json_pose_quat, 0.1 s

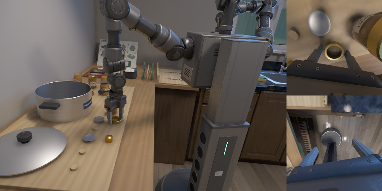R 353 -160 336, 0 0 -100, 0 -100 0, 110. L -36 566 26, -1 0 -100, 70 -72 -1, 71. Base. Camera -896 619 508, 91 -20 -37, -19 -98 7
{"right": {"position": [0.353, -0.160, 0.336], "rotation": [0.001, -1.000, 0.000, -0.001], "gripper": 0.110}, "left": {"position": [-0.036, 0.566, 0.026], "rotation": [0.003, -0.927, -0.375, 0.001], "gripper": 0.071}, "base": [0.000, 0.000, 0.000]}

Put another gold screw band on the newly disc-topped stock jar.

{"left": {"gripper": 0.046}}
